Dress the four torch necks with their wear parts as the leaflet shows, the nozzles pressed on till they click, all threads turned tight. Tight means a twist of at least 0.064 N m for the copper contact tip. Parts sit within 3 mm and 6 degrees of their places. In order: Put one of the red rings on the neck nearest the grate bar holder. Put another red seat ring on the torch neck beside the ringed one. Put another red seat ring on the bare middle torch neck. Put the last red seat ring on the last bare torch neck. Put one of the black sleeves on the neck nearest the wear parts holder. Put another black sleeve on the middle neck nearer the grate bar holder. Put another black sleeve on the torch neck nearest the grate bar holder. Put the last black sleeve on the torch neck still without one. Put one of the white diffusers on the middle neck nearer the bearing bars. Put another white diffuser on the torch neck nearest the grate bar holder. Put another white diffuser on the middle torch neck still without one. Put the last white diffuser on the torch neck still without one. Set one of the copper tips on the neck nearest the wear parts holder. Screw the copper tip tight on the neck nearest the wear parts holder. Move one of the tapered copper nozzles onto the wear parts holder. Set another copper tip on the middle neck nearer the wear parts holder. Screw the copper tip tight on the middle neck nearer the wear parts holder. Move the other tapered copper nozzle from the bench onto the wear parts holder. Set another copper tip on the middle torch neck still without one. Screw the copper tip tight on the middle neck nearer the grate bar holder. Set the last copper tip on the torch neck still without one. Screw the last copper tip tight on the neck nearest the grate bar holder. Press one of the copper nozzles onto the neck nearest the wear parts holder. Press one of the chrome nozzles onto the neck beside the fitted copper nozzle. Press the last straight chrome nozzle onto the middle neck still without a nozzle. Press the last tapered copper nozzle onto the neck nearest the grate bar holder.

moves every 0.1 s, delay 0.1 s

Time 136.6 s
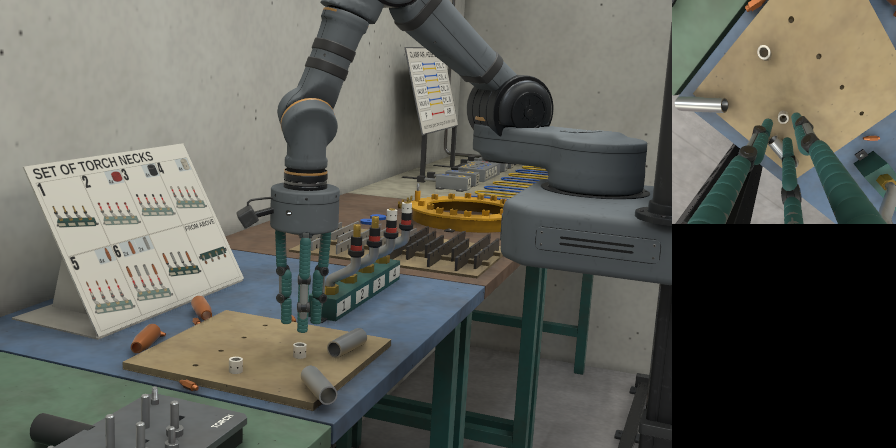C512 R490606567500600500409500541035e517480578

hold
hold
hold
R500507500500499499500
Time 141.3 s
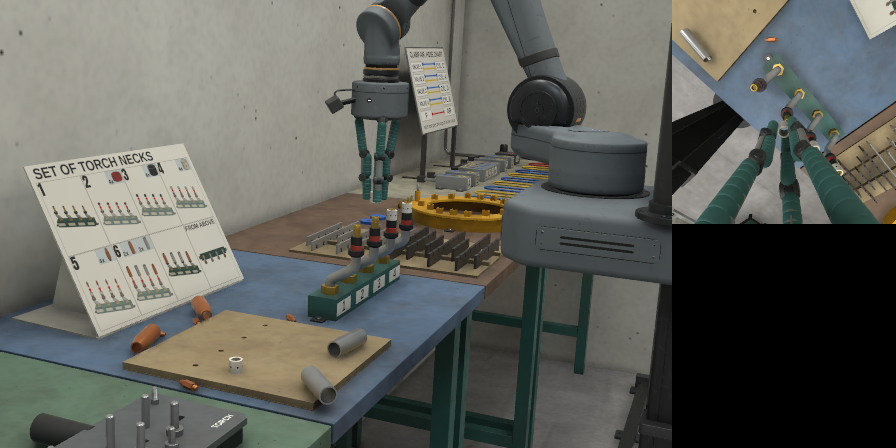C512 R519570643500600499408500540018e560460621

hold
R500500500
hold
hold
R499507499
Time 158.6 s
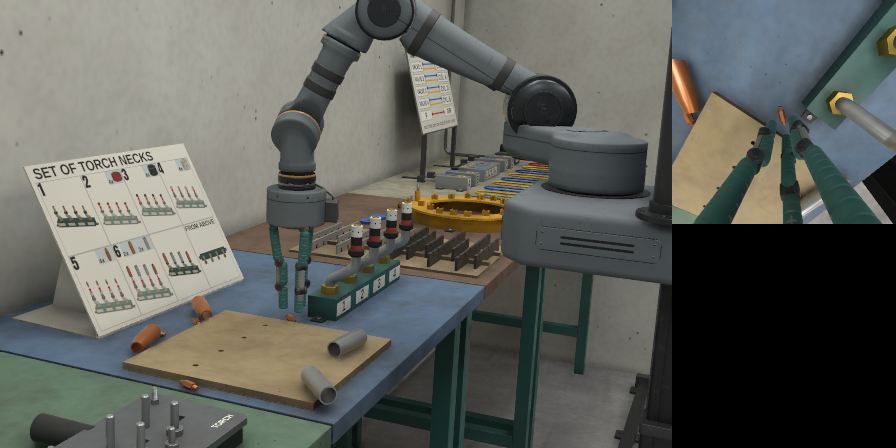C512 R485615615501600500556500583023e518491612

R500515500500500501500
R500509500
R500504500
R500501500
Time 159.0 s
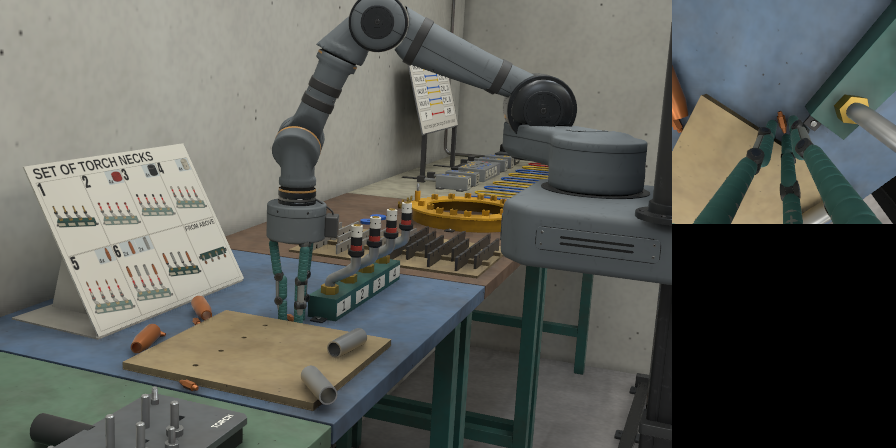C512 R485620615500600500556500583023e516496612

hold
hold
R500500500500500500477
hold
hold
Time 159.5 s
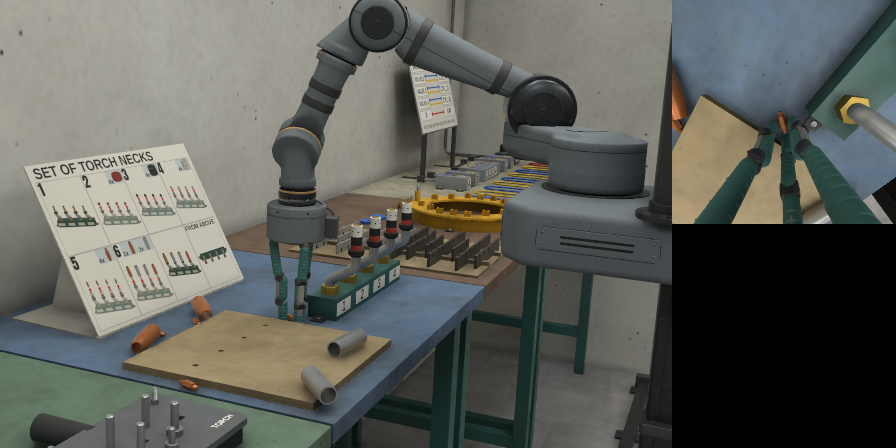C512 R485621615500600500556500583019e516496612

hold
hold
hold
hold
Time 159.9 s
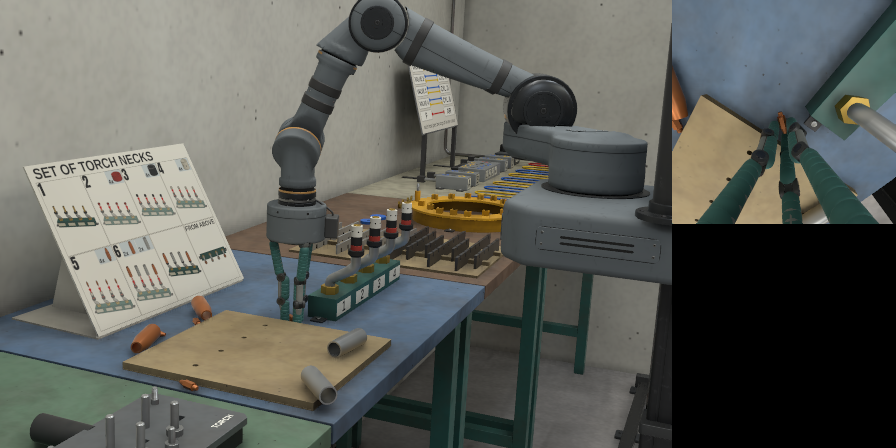C512 R485621615500600500556500583014e516496612

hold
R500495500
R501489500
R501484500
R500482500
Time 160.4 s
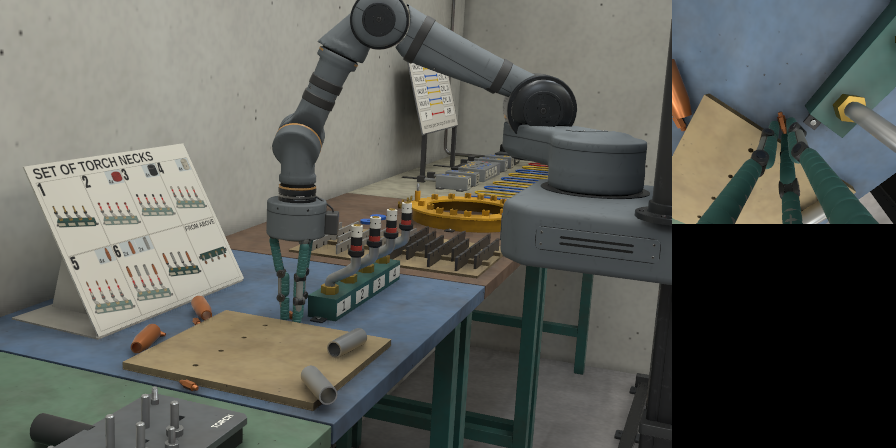C512 R485618615500600500556500583014e517494612

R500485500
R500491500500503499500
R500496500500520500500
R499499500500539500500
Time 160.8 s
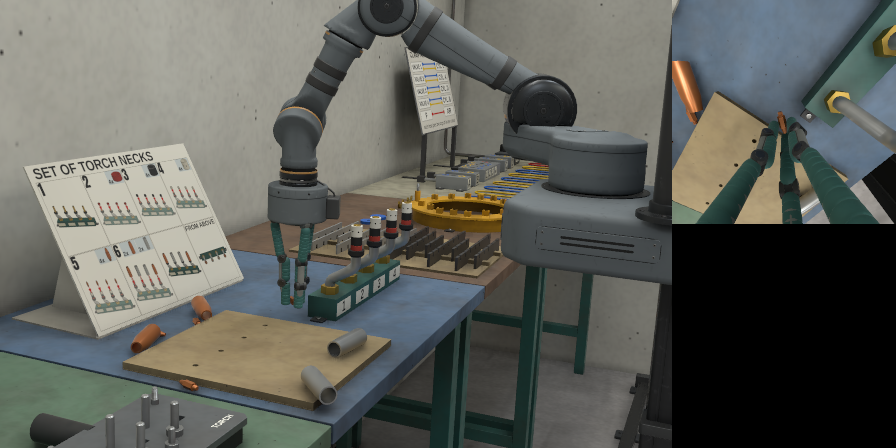C512 R485612615500600500558500582016e519490612

R500500500500547500500
R500500500500549500500
R500500500499549501500
R500500500499548501500e503502502
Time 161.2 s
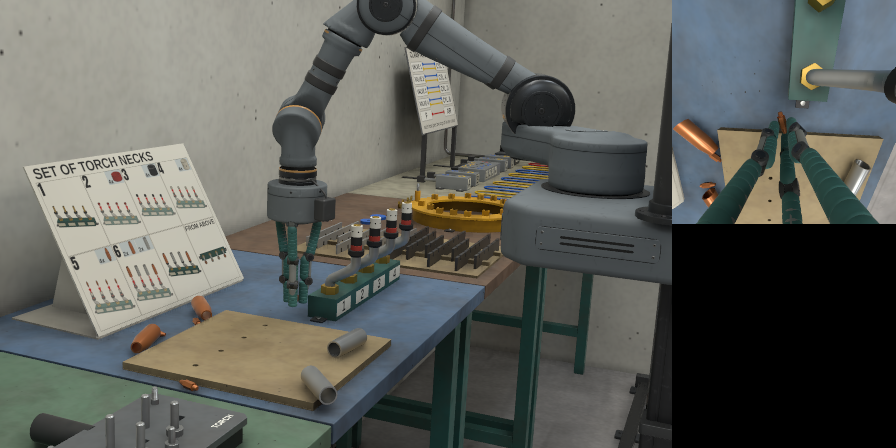C512 R485612615500600500596500529014e518489612

R500500501500549500500
R500500500500549500500
R500500500499549500500
R500500500499549500500
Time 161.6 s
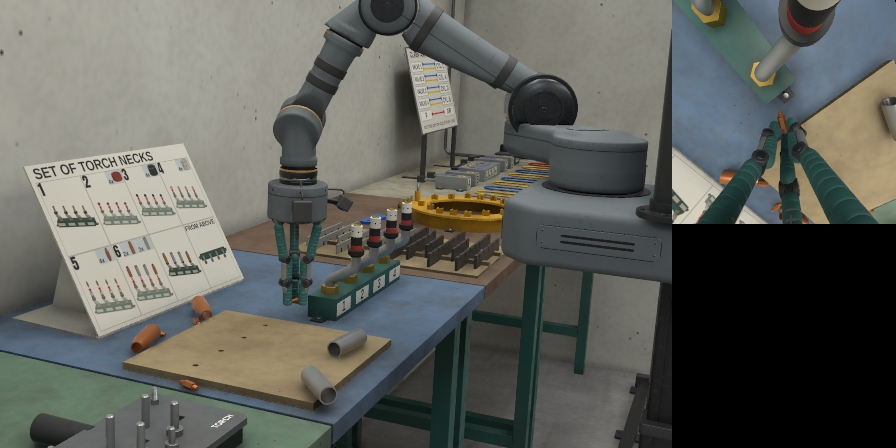C512 R485612615500600500590500457014e519490612

R500500500500549500500
R500499500500545501500
R501497500502529501500
R502495501504513501500
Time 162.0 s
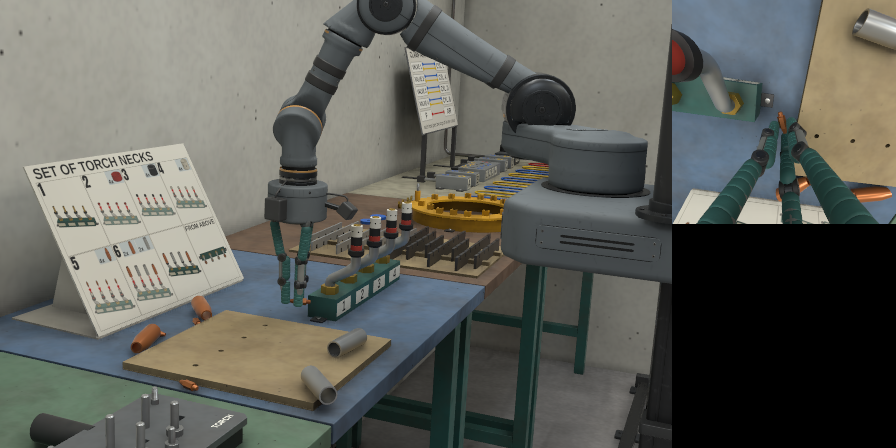C512 R485612615499600500539500408014e519489612

R503492501508508503500
R503488502511508504500
R504485502513509505500
R505484502514510505500
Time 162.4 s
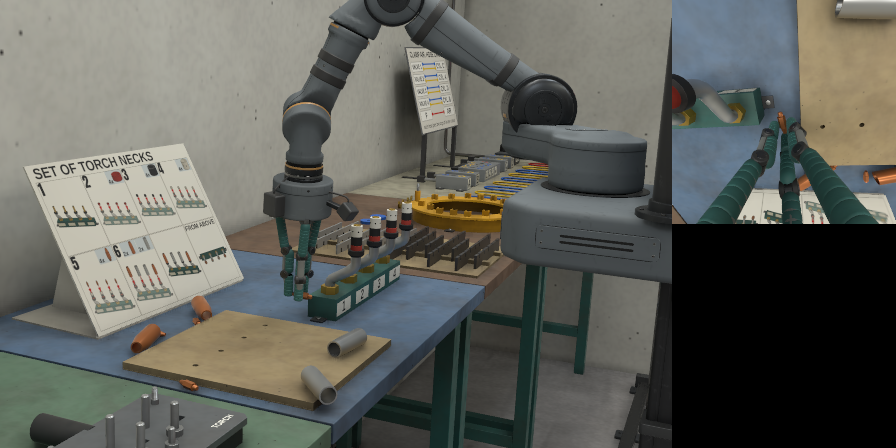C512 R486608615496599511523512403014e521485607

R504484503514510506500
R504483503514510507500
R504483503513510508500
R504484502513510508500
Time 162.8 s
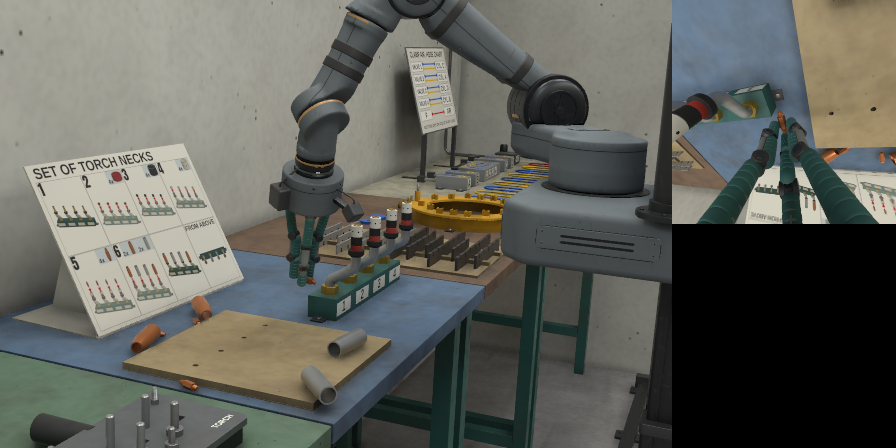C512 R488601617491594532506533406014e528483599

R504484502513510508500
R504484502514510509500
R505484503513509510500
R505483503513508510500
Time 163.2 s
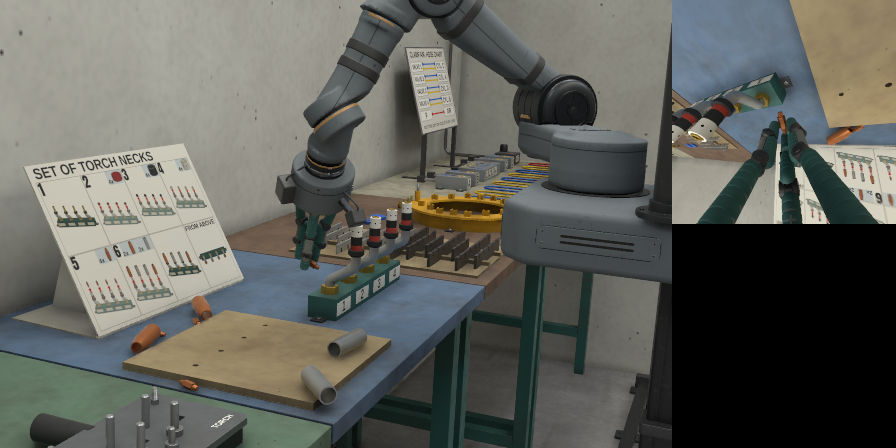C512 R490594618486584552488550414014e533483591

R505483503513508510500
R504484502512508510500
R505484502512508511500
R507484502513507512500
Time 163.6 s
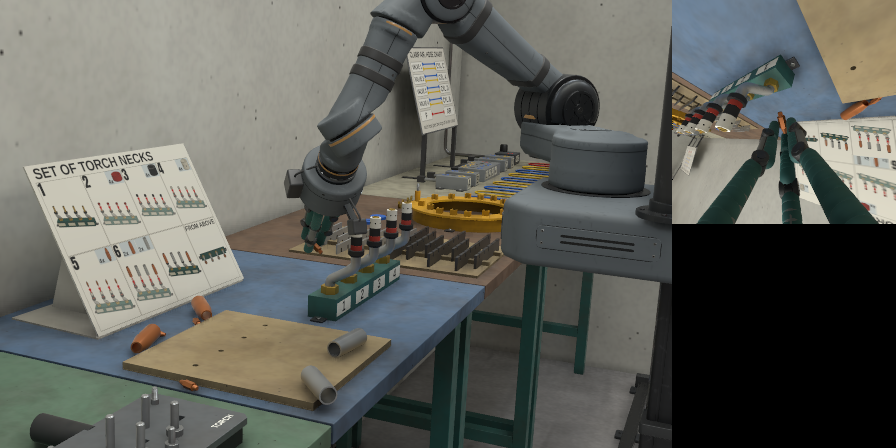C512 R492586619481571568469562428014e535485583

R509485502513506512500
R509486502512506512500
R510487503512506512500
R512488504512505512500
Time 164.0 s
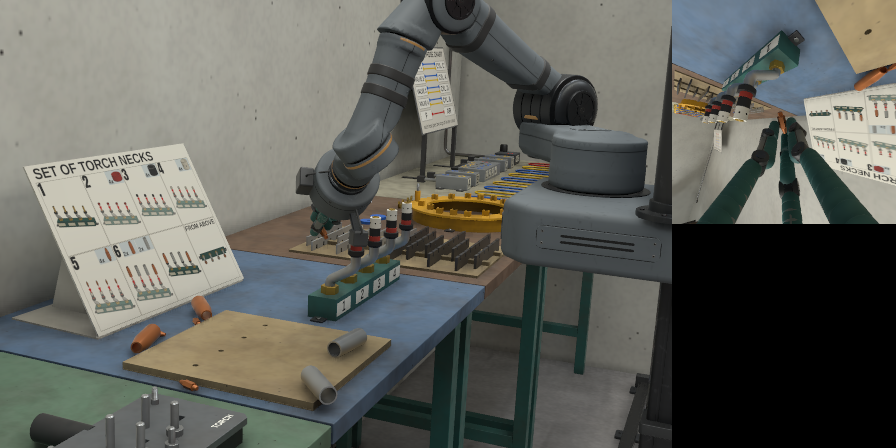C512 R495580620478553582451567444014e536489575

R513489503512504513500
R514490503512504514500
R514492503511503513500
R515494503511503513500
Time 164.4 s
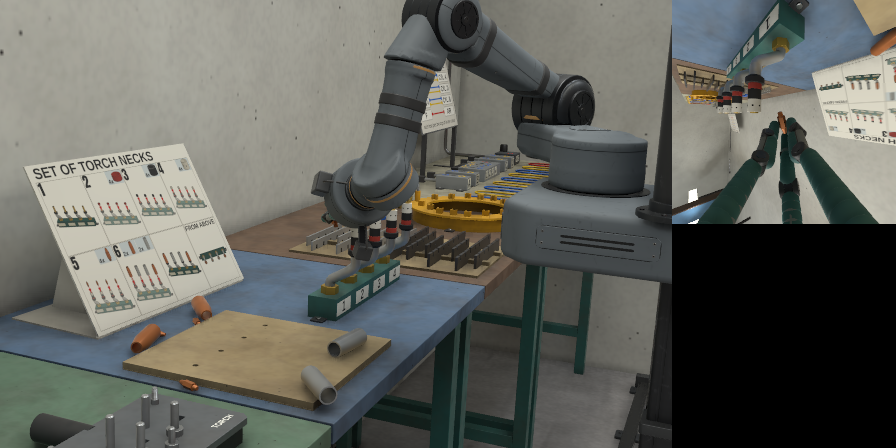C512 R501574621475532592435564460014e536496568

R515495503511502513500
R515496503511502513500
R512498503509501511500
R510500502507501508500
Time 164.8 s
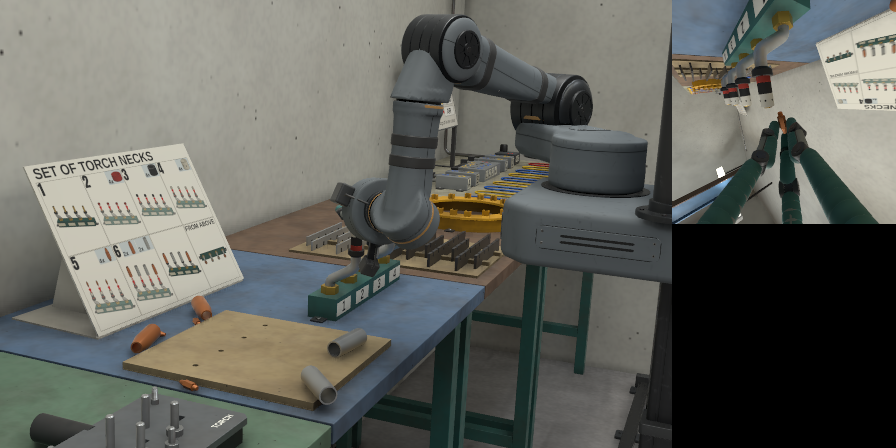C512 R508572622474511596422556473014e536506561

R507500502504501506500
R504500501503501504500e495507494
hold
R500500500
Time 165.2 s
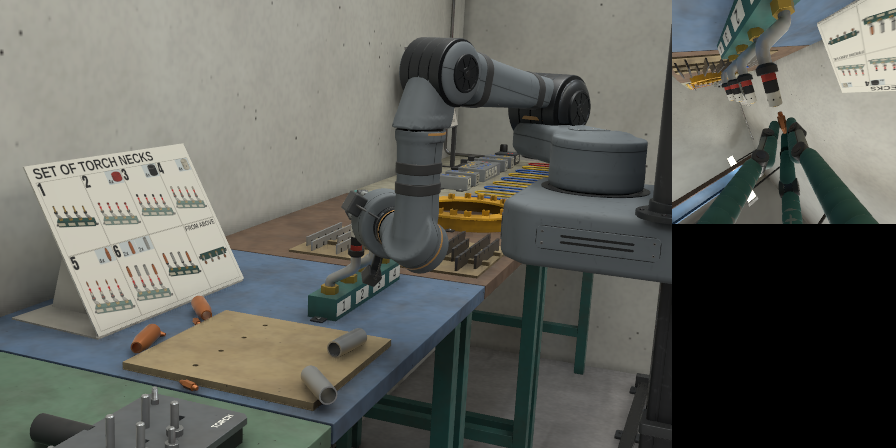C512 R511572623474500597416550478014e535513557

hold
hold
hold
hold
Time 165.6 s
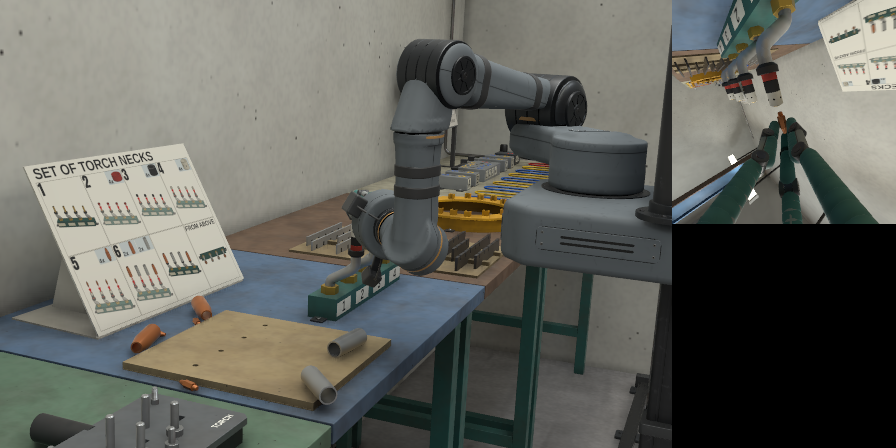C512 R511572623475500597416550478014e534513557

hold
R501503501
R502506502
R501507501
R500507500
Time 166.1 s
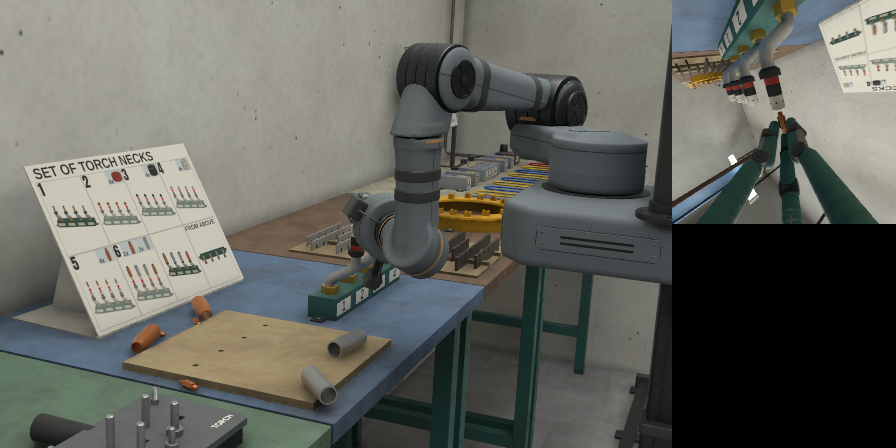C512 R511573624475500597416550478014e534514557

R500506500
R500504500
hold
hold
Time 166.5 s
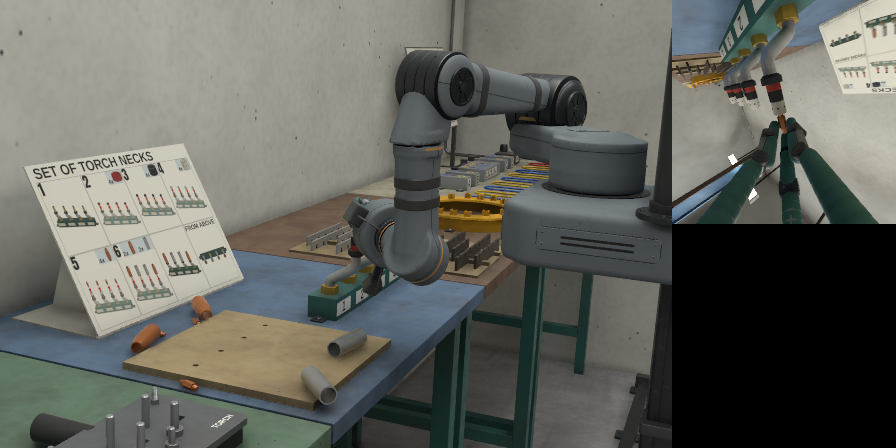C512 R511575623475499597416550479014e534517556

hold
hold
hold
R500502501499500500517
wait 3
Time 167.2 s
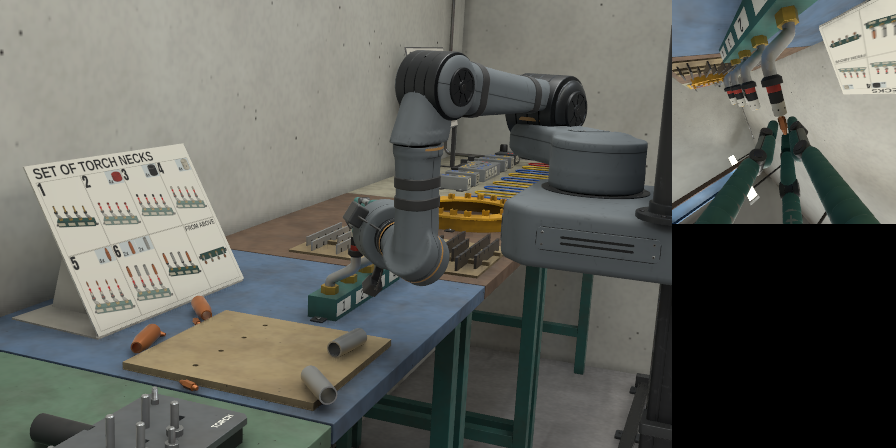C512 R511576624475500597416550478022e534517556

hold
hold
hold
hold
R501494496
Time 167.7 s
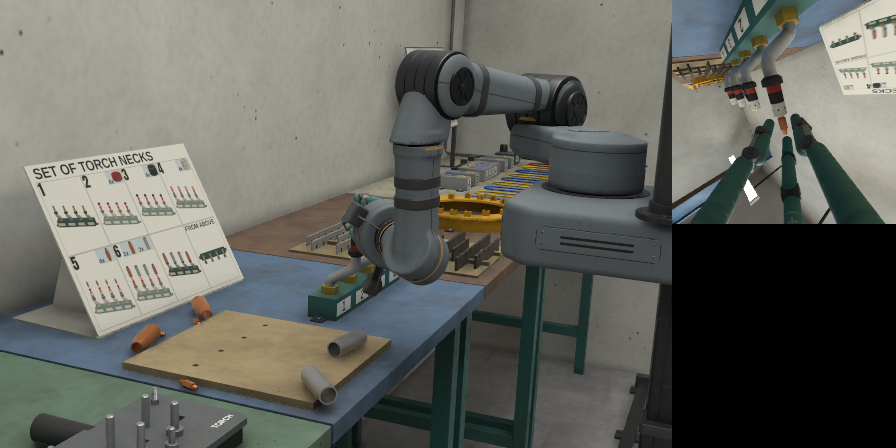C512 R511576624475500597416550478031e534517556

R502488492500500499500
R502487493497500495500
R501488497493500490500
R500492501490499487500e506459511
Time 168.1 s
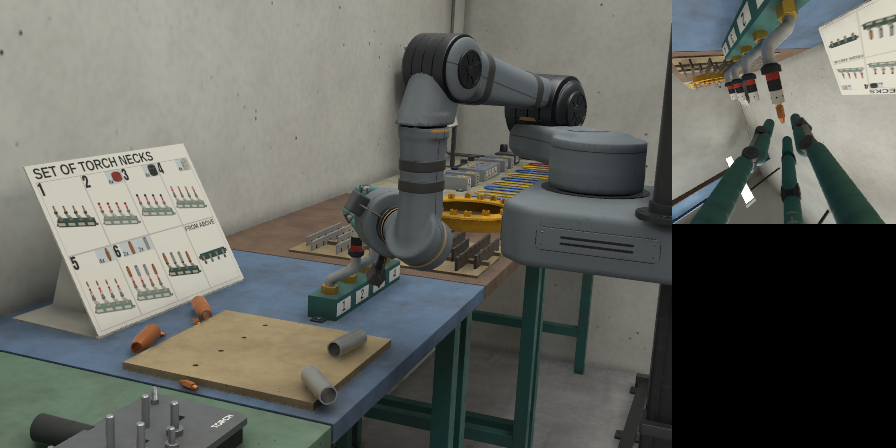C512 R512571621475505597419553476031e536511556

R499496503489498486500
R498498503489498486500
R499498502489498486500
R500499502488497486500
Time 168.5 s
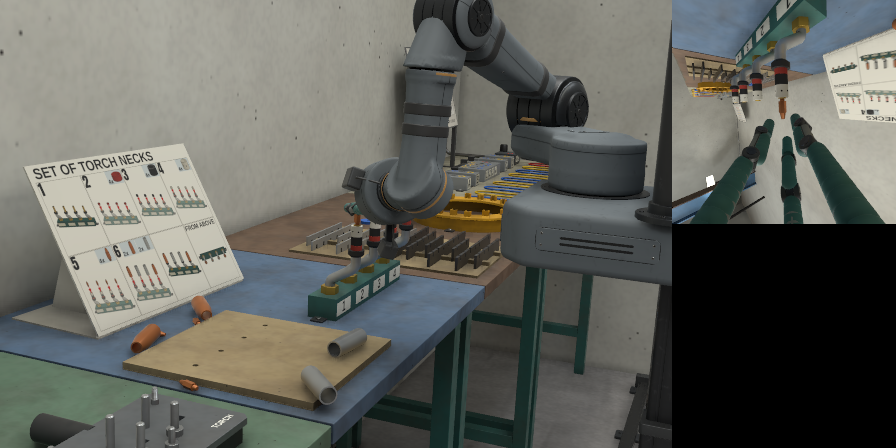C512 R511569622475527593432564464031e539494562

R500499503488497486500
R499499502489496486500
R499499502489495487500
R500498502488494487500
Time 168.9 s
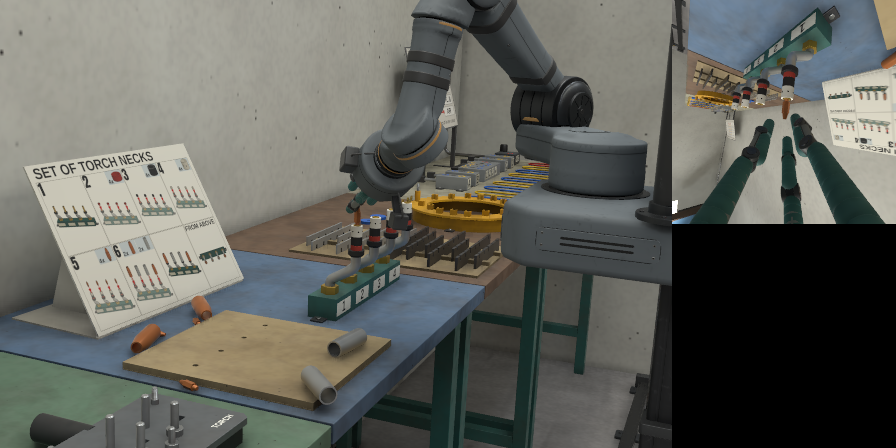C512 R511569623478548585449568448031e544480573

R500498502488494487500
R500499502488494488500
R499499501488493488500
R499498501488493488500
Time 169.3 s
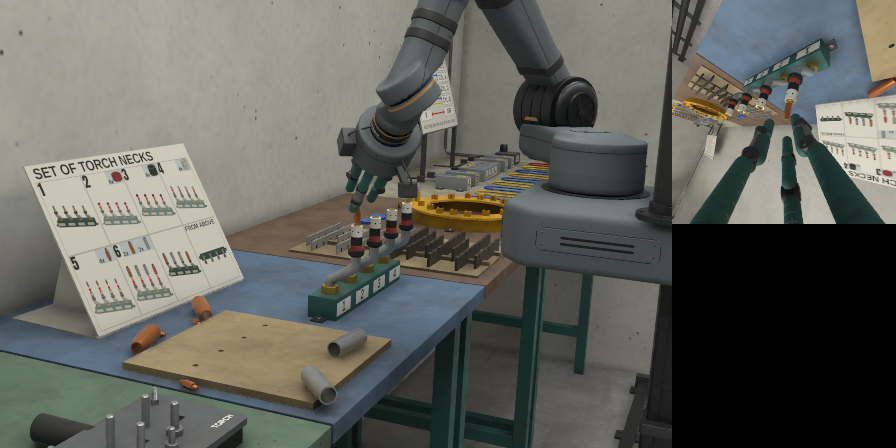C512 R511568624481567571467564431031e551469586

R500498502488492489500
R500499502488492490500
R500499502488492490500
R500498501487491490500
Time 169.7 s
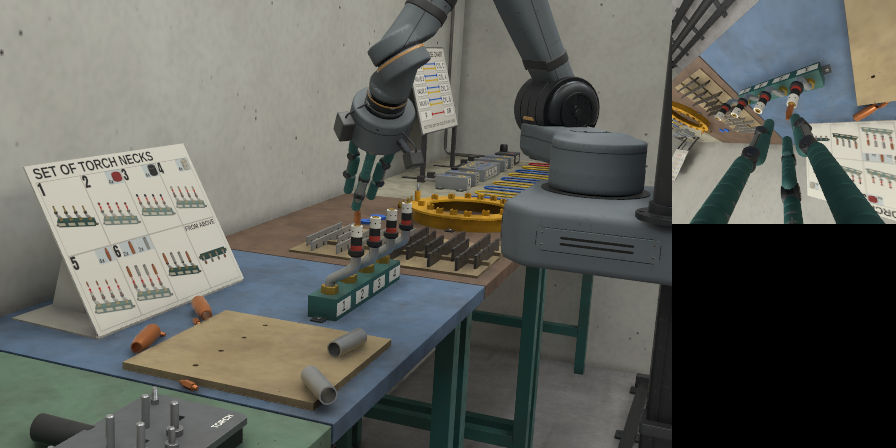C512 R511568624485582555486553417031e558463597

R500498501487490490500
R500498501487490491500
R499498501487490492500
R499498501487489492500
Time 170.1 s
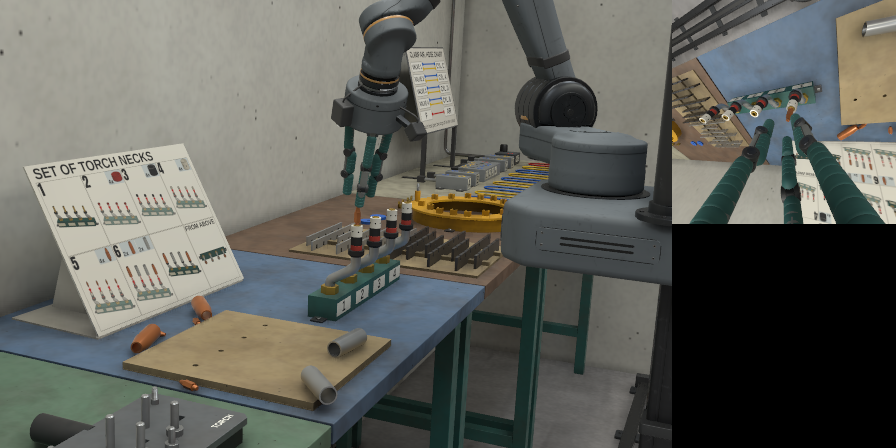C512 R511567624491593535505536407031e562460604

R500498501487489492500
R500498501486489493500
R500498501487490494500
R500499501489491496500
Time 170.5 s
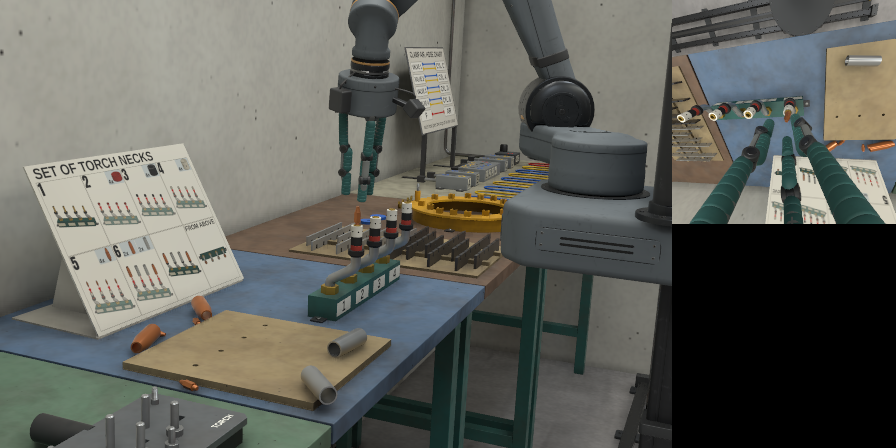C512 R511566625497599514523514404031e563460610

R500499500491493498500
R500499500494495498500
R500499500496496499500
hold
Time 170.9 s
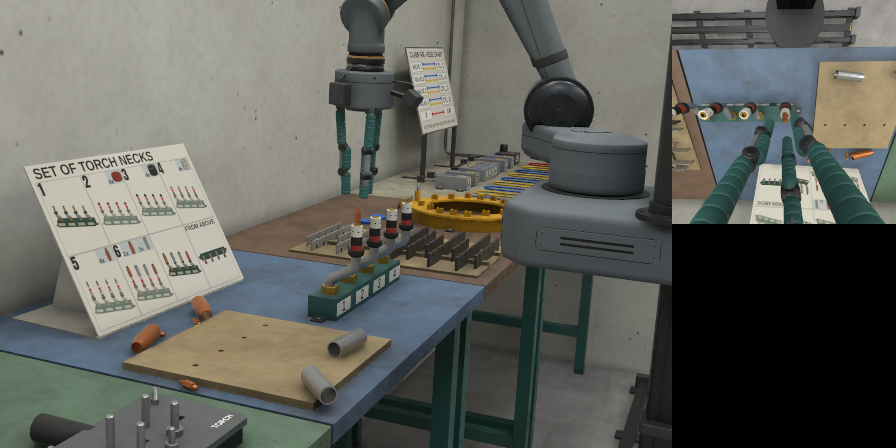C512 R510565625499600501533501405031e561461614

hold
R500500500500500500500
hold
hold
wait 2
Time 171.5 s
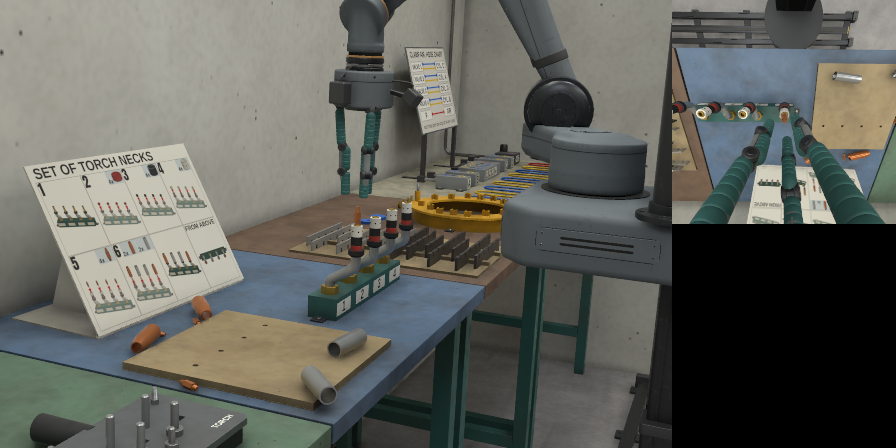C512 R510565625499600500534500406031e561461615

R501500500500484499500
R501500500500468499500
R500500500500463500500
R500500500500465500500
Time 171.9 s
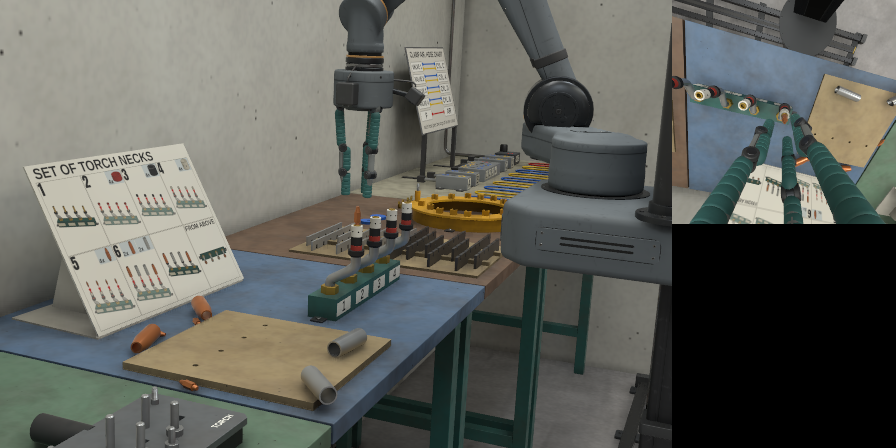C512 R511565625500600500561500420031e561461615

R500502500500476500500
R499506500500487500500
R499511500500489499500
R499515500500487499500
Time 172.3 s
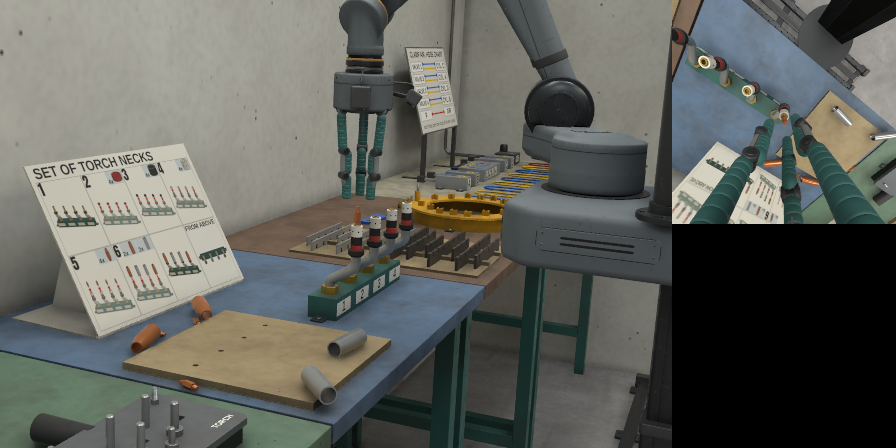C512 R510567625500600500583500444031e560461615

R499516500500485500500
R500516500500484500500
R501514500500486500500
R500512500500489500500
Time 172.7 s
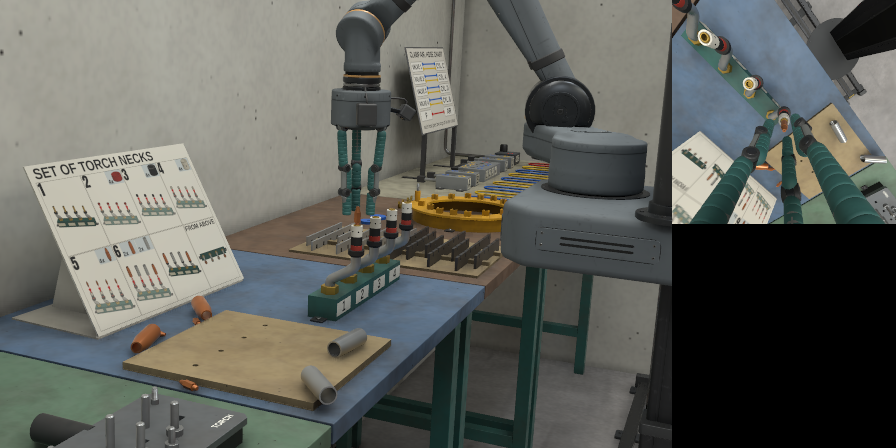C512 R510574625501600500594499465031e556464616

R500508500500493500500
R500504500499496500500
R500501500
R500500500500499500500
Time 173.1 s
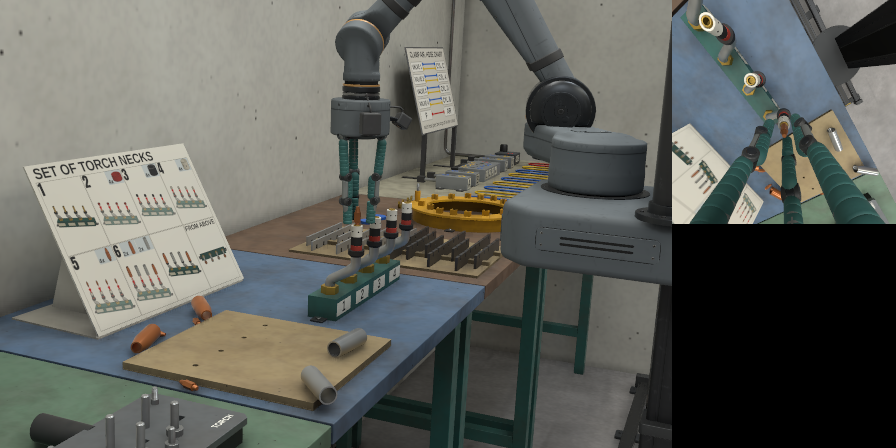C512 R510577625501600499597499474031e554465617

hold
R500500500500500500469
R500500500
hold
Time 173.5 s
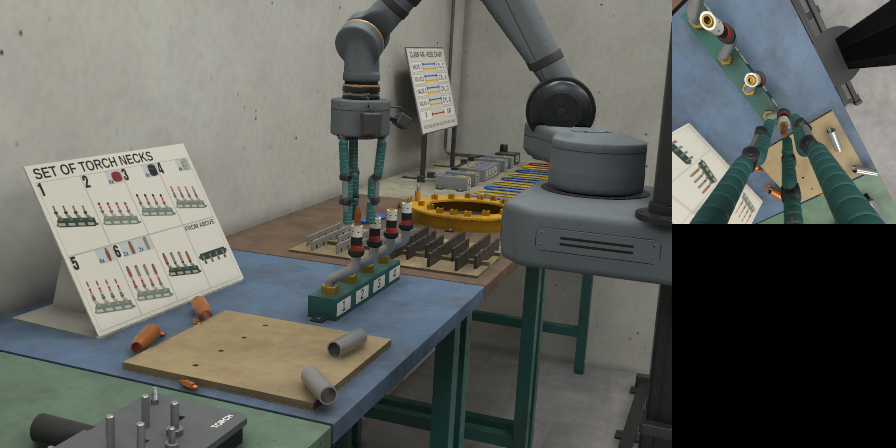C512 R510577625501600499597499475030e554465617

hold
hold
hold
hold
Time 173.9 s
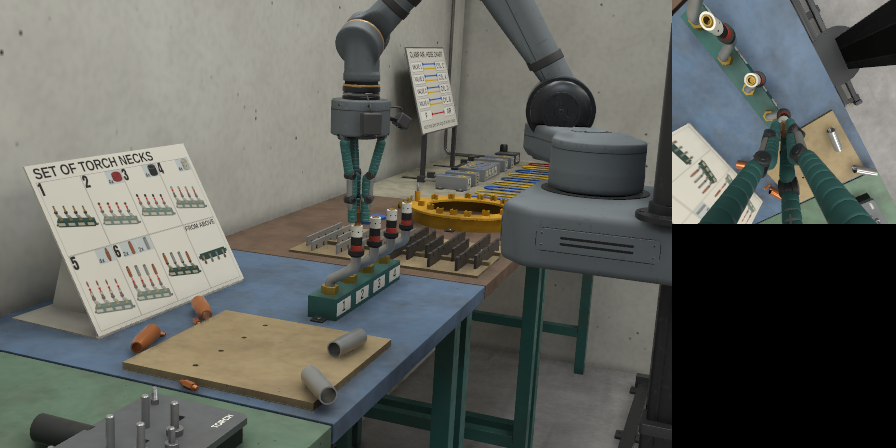C512 R510577625501600499597499475009e554465617

hold
hold
R500500500
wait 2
R500500500500521500500
R500500500501542500500
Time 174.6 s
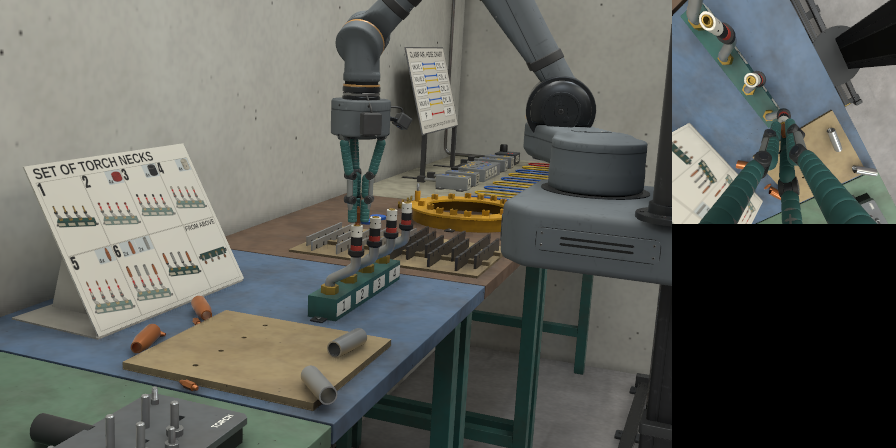C512 R510577625501600499597499475009e554465617

R500500500501549500500
R500500500500550500500e502501501
R500500500500550500500
R500500500500549500500
